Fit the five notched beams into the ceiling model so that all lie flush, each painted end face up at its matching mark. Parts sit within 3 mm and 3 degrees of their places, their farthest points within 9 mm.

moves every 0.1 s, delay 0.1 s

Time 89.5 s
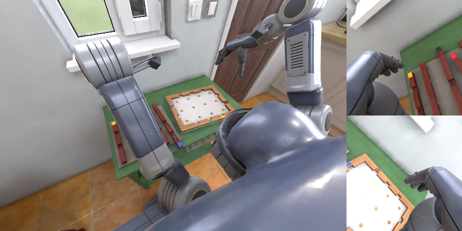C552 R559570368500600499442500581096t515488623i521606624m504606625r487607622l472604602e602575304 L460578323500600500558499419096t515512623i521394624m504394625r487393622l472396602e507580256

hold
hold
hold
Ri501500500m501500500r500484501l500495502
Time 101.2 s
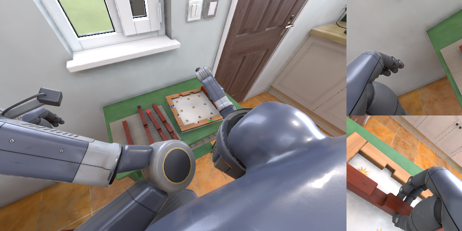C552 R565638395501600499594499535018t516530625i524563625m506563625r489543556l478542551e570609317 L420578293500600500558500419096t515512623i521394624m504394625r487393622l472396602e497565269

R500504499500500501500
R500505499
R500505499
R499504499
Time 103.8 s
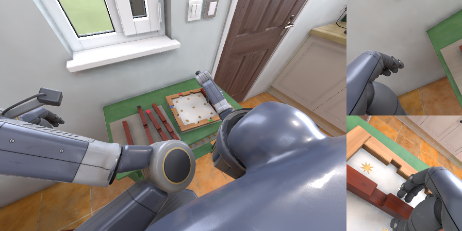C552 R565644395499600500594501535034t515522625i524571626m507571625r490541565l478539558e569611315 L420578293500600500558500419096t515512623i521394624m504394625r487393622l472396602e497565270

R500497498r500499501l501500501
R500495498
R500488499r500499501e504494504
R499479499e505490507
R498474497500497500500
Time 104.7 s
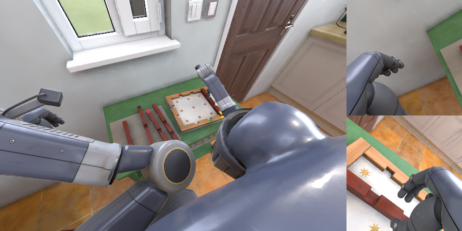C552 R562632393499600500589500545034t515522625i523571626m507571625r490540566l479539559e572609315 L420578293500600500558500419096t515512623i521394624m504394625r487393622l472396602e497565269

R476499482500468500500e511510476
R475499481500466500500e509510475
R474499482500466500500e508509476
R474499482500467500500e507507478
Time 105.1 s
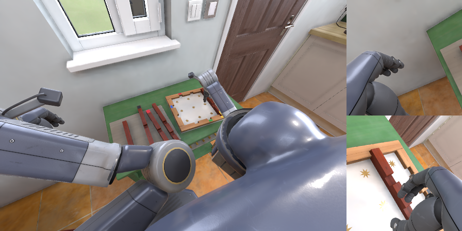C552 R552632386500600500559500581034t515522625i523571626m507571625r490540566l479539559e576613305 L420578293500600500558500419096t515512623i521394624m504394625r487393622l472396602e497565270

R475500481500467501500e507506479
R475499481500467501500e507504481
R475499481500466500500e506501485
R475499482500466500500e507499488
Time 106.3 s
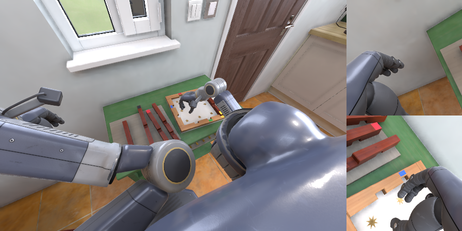C552 R519631364501600500422501562034t515522625i523571626m507571625r490540566l479539559e585612295 L420578294500600500558500419096t515512623i521394624m504394625r487393622l472396602e497565270

R475499482500467501500e498490521
R475499482500467500500e495491524
R475499481500467500500e492490526
R475502481500467500500e488491527
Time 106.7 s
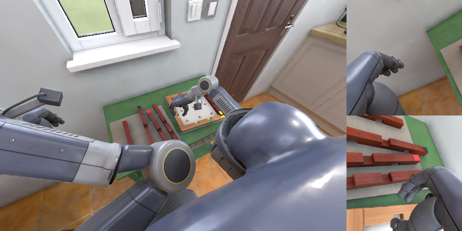C552 R508632356501600500401501516034t515522625i523571626m507571625r490540566l479539559e584607304 L420578293500600500558500419096t515512623i521394624m504394625r487393622l472396602e497565270

R475506482500467500500e485493527
R477508483500470501500e483495524
R481510485500474501500e484497519
R486509489500482500500
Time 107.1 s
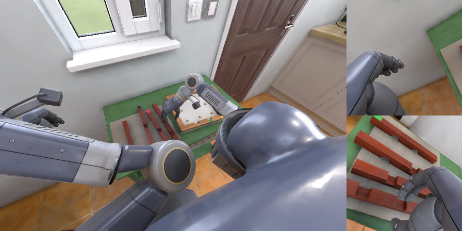C552 R497634348500600500405500468034t515522625i523571626m507571625r490540566l479539559e578604315 L420578293500600500558500419096t515512623i521394624m504394625r487393622l472396602e497565270

R492506494500490500500
R497502497500496500500
R500500498500499500500
R500500499
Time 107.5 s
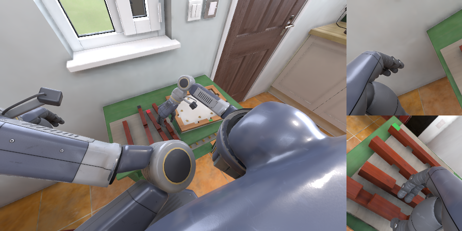C552 R493637346500600500413500451034t515522625i523571626m507571625r490540566l479539559e575603319 L420578293500600500558500419096t515512623i521394624m504394625r487393622l472396602e497565270

hold
hold
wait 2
R500500498
hold
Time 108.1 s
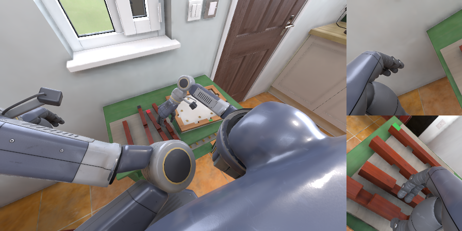C552 R493637346500600500413500451034t515522625i523571626m507571625r490540566l479539559e574603319 L420578293500600500558500419096t515512623i521394624m504394625r487393622l472396602e497565270

hold
hold
R501502500
R502506500
R502513499
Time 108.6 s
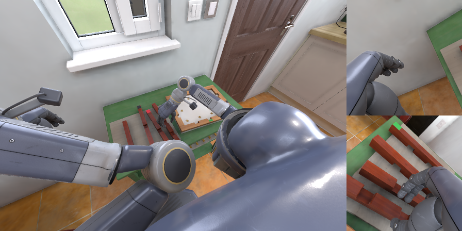C552 R493638346500600500413500450034t515522625i523571626m507571625r490540566l479539559e575604319 L420578293500600500558500419096t515512623i521394624m504394625r487393622l472396602e497565270

R501518499t500506500i500495500m500496500
R500515499t500507500i500494500m500495500
R500509499i500494500m500495500
Rt499506500i500494500m500495500
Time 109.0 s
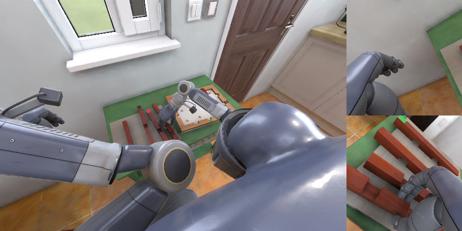C552 R494645346500600500413500451025t516527625i523567626m507568625r490540566l479539559e574606317 L420578293500600500558500419096t515512623i521394624m504394625r487393622l472396602e497565270

Rt499506500i500494500m500495500
Rt500501500i500499500m500495500
Rt500506498i500497499m500498499
R500500499t501513496i499494498m499496498r500501498l500500499
Rt502520494i499491497m499494497r500500497l500500497
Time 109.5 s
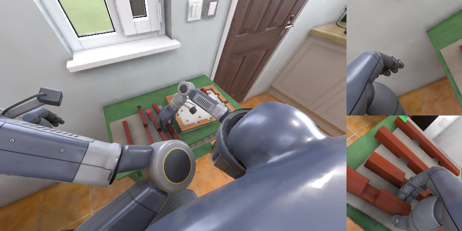C552 R494645346500600500413500451020t515529625i524564626m507564626r490540566l479539559e574607316 L420578293500600500558500419096t515512623i521394624m504394625r487393622l472396602e497565270

Rt502520494i499490497m499492497l501500497
R500498499r500500497
R499494499r500500497l501501498
R499488499i498490497l500500498
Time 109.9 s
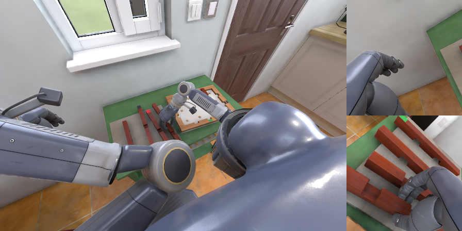C552 R494645346500600500413500451018t515530625i524563626m506564625r490540563l479539556e574607316 L420578293500600500558500419096t515512623i521394624m504394625r487393622l472396602e497565270

R500477498r500500497l500500498e503489508
R500469498l500500498
R500473499
R500483499m500492496r500501497l500501498
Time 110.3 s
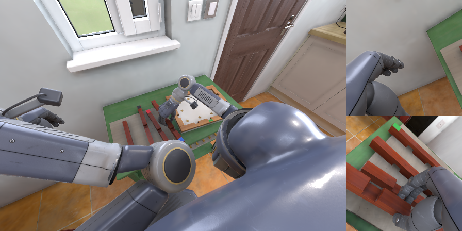C552 R494635346500600500413500451018t515530625i524563626m506564626r490540560l479540554e575603319 L420578293500600500558500419096t515512623i521394624m504394625r487393622l472396602e497565270

R499492499
hold
Rr500501499l500501499
hold
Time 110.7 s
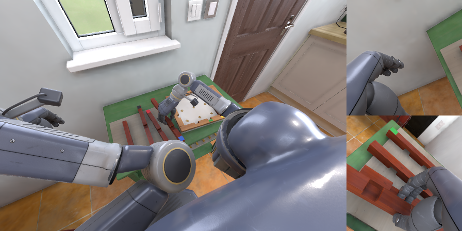C552 R494632346500600500413500451018t515530625i523563626m506564625r490541557l478541552e575602320 L420578293500600500558500419096t515512623i521394624m504394625r487393622l472396602e497565269

hold
R501498500501501500500r500501499
R504496503501504500500
R509493509501511501500
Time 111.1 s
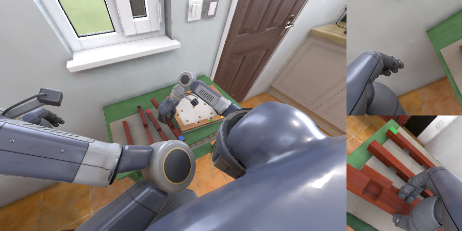C552 R494632346500600500413500451018t515530625i523563626m506564625r490542557l478542551e575602320 L420578293500600500558500419096t515512623i521394624m504394625r487393622l472396602e497565269

R514491516502518501500
R520491523502525501500e515501485
R523492527502529501500e516501483
R525495530501532501500e513502483
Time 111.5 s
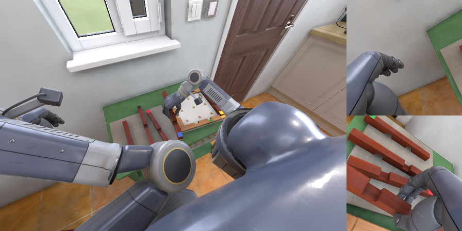C552 R501629355499600502402500480018t515530625i523563626m506564625r490542556l478542551e580602315 L420578293500600500558500419096t515512623i521394624m504394625r487393622l472396602e497565270

R525497531501533500500
R526499531501532500500
R525499530501532500500
R526498530500533500500
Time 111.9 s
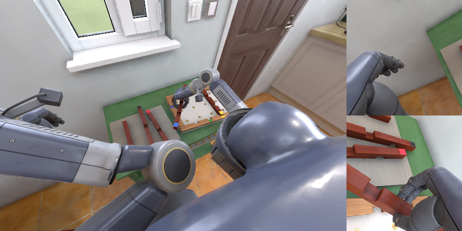C552 R513628369500600503404499529018t515530625i523563626m506564625r490542556l478542551e584604308 L420578293500600500558500419096t515512623i521394624m504394625r487393622l472396602e497565270

R526498531500533500500e504499497
R525499531501532499500e503497500
R525499530501532499500e500498502
R524501529501531500500
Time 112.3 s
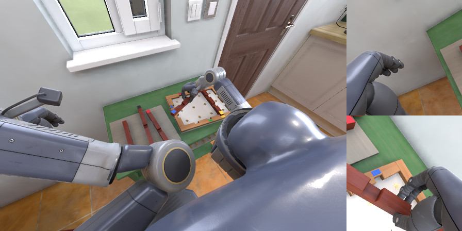C552 R524628383502600502430500571018t515530625i523563626m506564625r490542556l478542551e586604306 L420578293500600500558500419096t515512623i521394624m504394625r487393622l472396602e497565270

R522504528501529500500
R517510521500523499500
R512515514500517499500
R506517507501509500500
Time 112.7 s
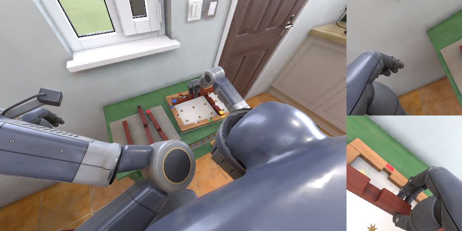C552 R533632394503600501463500593018t515530625i523563626m506564625r490542556l478542551e584605308 L420578293500600500558500419096t515512623i521394624m504394625r487393622l472396602e497565270

R502515502501503500500
R501510499500501499500
R500504499e501499500
R499501499
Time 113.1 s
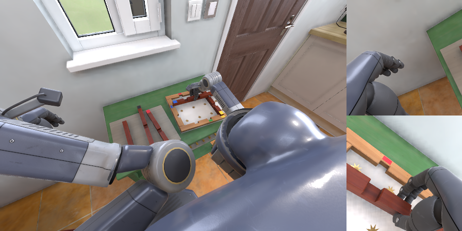C552 R534638396503600501468500595018t515530625i523563626m506564625r490542556l478542551e582608306 L420578293500600500558500419096t515512623i521394624m504394625r487393622l472396602e497565270

hold
hold
hold
R500501499
R500504499500500499500
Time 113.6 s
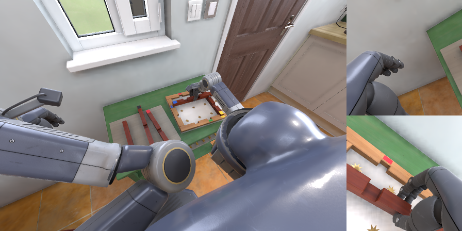C552 R534638396503600501468500595018t515530625i523563626m506564625r490542556l478542551e582607307 L420578293500600500558500419096t515512623i521394624m504394625r487393622l472396602e497565270

R500505499
R500505499
R500505498500500500500
R500504498
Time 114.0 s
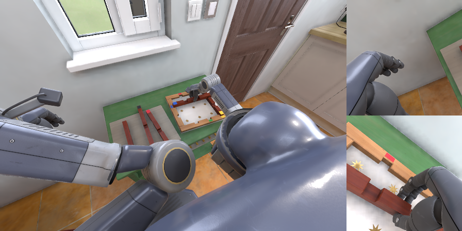C552 R534641396504600501468500595018t515530625i523563626m506564625r490542556l478542551e581608306 L420578293500600500558500419096t515512623i521394624m504394625r487393622l472396602e497565270

R500502499
hold
hold
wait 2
R500500498
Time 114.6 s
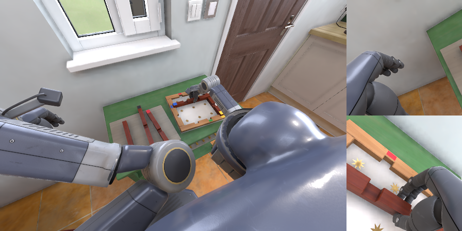C552 R534643396504600501468500595018t515530625i523563626m506564625r490542556l478542551e581609306 L420578293500600500558500419096t515512623i521394624m504394625r487393622l472396602e497565270

R500502498
R500503499
R500504499t502515496i499492498m500494498r500501500
Rt501505499i500497499m500498499
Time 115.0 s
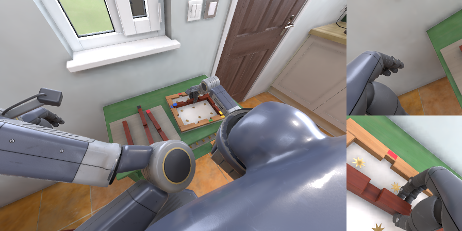C552 R535644396504600501468500595018t515530625i523563626m506564625r490542556l478542551e581609305 L420578293500600500558500419096t515512623i521394624m504394625r487393622l472396602e497565270

R500499498t500499500i500501500m500501500r500499500
Rt500498500i500502500m500502500r500499500
Rt500497500i500503500m500503500
Rt500496500i500504500m500504500
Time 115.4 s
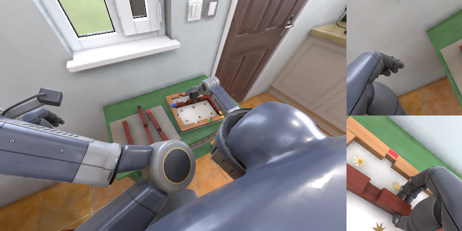C552 R535644396504600501468500595022t515528625i524565626m506566625r490542556l478542551e581610305 L420578293500600500558500419096t515512623i521394624m504394625r487393622l472396602e497565270

Rt500494500i500506500m500506500r500500503l500499501
Rm500503500r500499504l501498505
Rr500499508l500499504
Rl500499503
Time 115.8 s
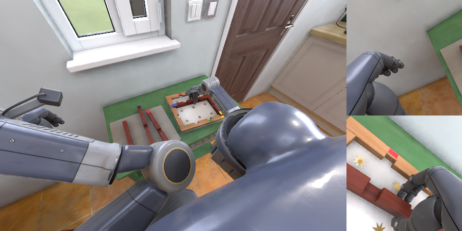C552 R535644396504600501468500595033t515523625i524571626m507571625r490541559l478540553e581610305 L420578293500600500558500419096t515512623i521394624m504394625r487393622l472396602e497565270

R500498499l500500502
R500496499r500500502
R499491499l501500502
R499482499i500499500
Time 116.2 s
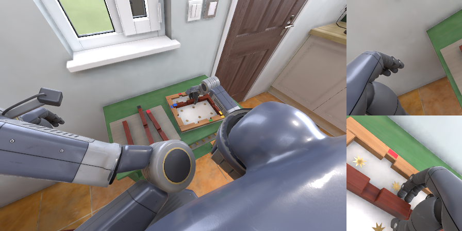C552 R535644396504600501468500595034t515522625i524572626m507571625r490541565l478540557e581610305 L420578293500600500558500419096t515512623i521394624m504394625r487393622l472396602e497565270

R499475498501499500500l500500502e506489507
R494475494500495500500
R488479488500489501500t500501500
R479487481500481501500
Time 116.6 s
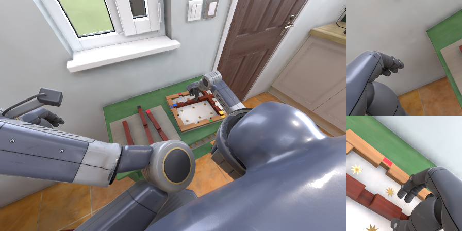C552 R533635395504600501465500594034t515522625i524571626m507571625r490540565l478540559e583606307 L420578293500600500558500419096t515512623i521394624m504394625r487393622l472396602e497565270

R472494474500474500500l501499501
R466498470499469500500
R463499468499467501500e500497504
R462499467499466501500e499496508
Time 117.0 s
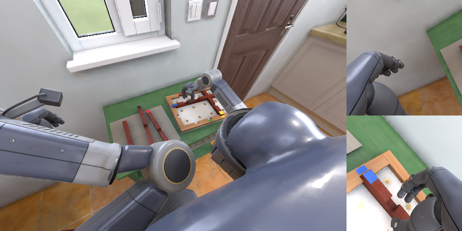C552 R522632385503600502434500575033t515523625i524571626m507571625r490540565l479539560e583606307 L420578293500600500558500419096t515512623i521394624m504394625r487393622l472396602e497565270

R463499467499466500500e495496512
R463500467499466500500e492496514
R463499467499467501500e489495517
R463499467499467501500e485495520
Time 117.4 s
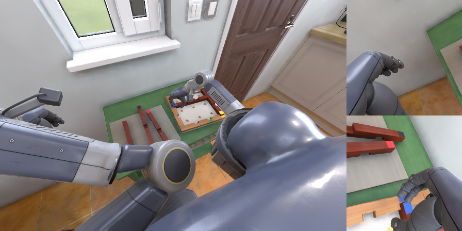C552 R507632373501600502408500538033t515523625i524571626m507571625r491540566l479539560e582603312 L420578293500600500558500419096t515512623i521394624m504394625r487393622l472396602e497565270

R463501467499466500500e481495523
R463504468499467500500e477495524
R464507469499468500500e474496523
R468509472500472500500e474498519
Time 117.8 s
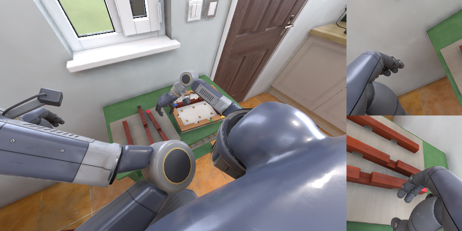C552 R489633357500600501402500482033t515523625i524571626m507571625r491540566l479539560e574601322 L420578293500600500558500419096t515512623i521394624m504394625r487393622l472396602e497565270

R475510477500478500500e477499514
R485508486500486500500e485500509
R493504493500493500500e492500504
R498501497e497500501
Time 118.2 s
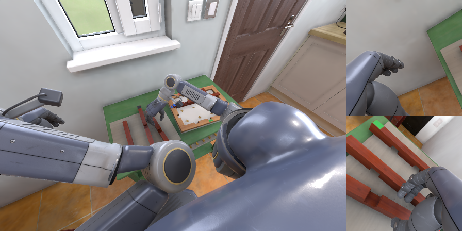C552 R478637348500600501413501450033t515523625i524571626m507571625r491540566l479539560e565600328 L420578293500600500558500419096t515512623i521394624m504394625r487393622l472396602e498565269

R499500498
hold
hold
R500502499
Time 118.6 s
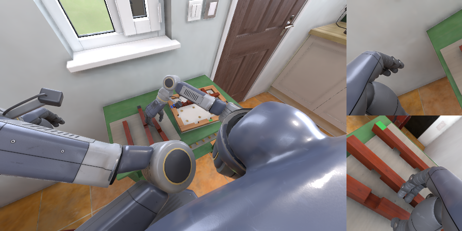C552 R477638347500600500414500448033t515523625i524571626m507571625r491540566l479539560e564601328 L420578293500600500558500419096t515512623i521394624m504394625r487393622l472396602e498566269

R500506499
R500513499
R500517499t500506500i500494500m500496500
R500514499t500507500i500493500m500495500
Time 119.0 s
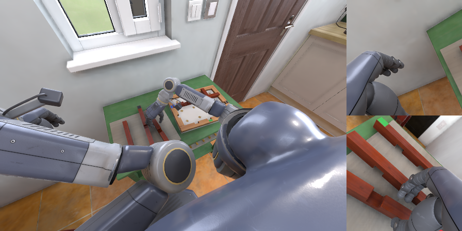C552 R477642347500600500414500448033t515523625i524571626m507571625r491540566l479539560e564602327 L420578293500600500558500419096t515512623i521394624m504394625r487393622l472396602e497566269

R500509499t500507500i500493500m500495500
Rt500506499i500493499m500495500
Rt500502499i500499499m500495500
Rm500495500
